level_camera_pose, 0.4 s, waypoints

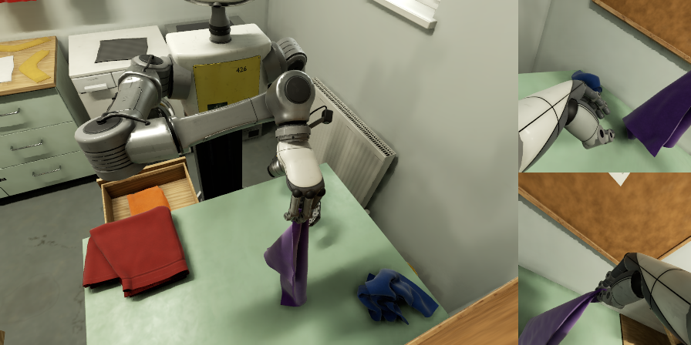R 105 480 315, -4 98 -21, 24 -19 -95, 0, tips 18 46 135, 26 55 136, 8 55 137, -11 52 131. L 178 823 511, -38 38 -85, -91 0 40, 30, tips 15 -28 134, 24 -74 135, 7 -74 136, -11 -75 131. Base. Camera 1748, 3 75 66, 100 -5 0
R526620329496598479524481405000t500500500i500500500m500500500r500500500 L545706378462538415409500540030t500500500i500500500m500500500r500500500 B500500500

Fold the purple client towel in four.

R526622328494598479506479402000t506542475i492473486m497484491 L538706377475538411404500527030t499500500
